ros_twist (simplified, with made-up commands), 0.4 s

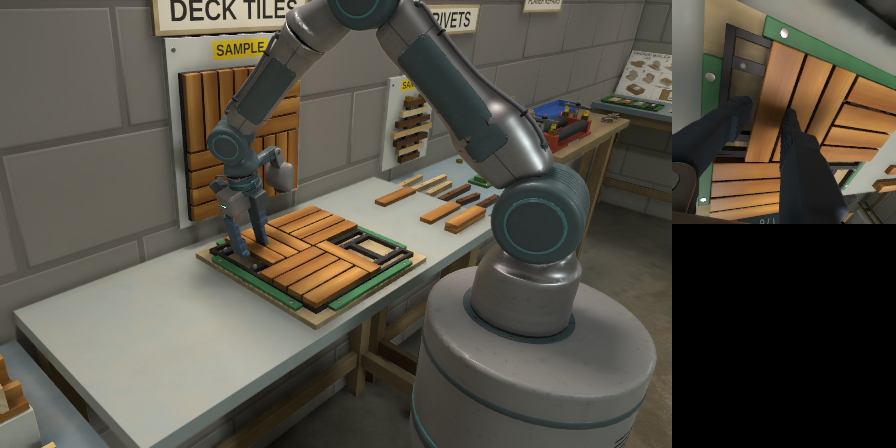R 579 70 50, 0 -26 -96, 0 -96 26, 40. Base. Camera -194 740 582, 58 -69 -43, -75 -66 5

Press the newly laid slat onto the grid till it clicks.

twist: {linear: {x: 0.002, y: 0.050, z: -0.001}, angular: {x: 0.46, y: 0.00, z: 0.00}}
gripper: {position: 0.040}
cmd_vel: {linear: {x: 0.000, y: 0.000}, angular: {z: 0.000}}
